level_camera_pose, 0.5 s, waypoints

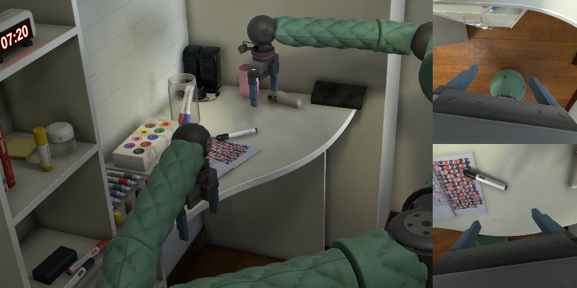R 89 870 1851, 0 100 0, 56 0 83, 110. L -101 902 1256, 0 100 0, 56 0 83, 110. Base. Camera 1768, -3 49 87, 100 7 0
R522717713500600500556500583110 L475725564500600500556500583110 B500500500

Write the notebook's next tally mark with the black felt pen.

R522718713 L475726564 B472492573
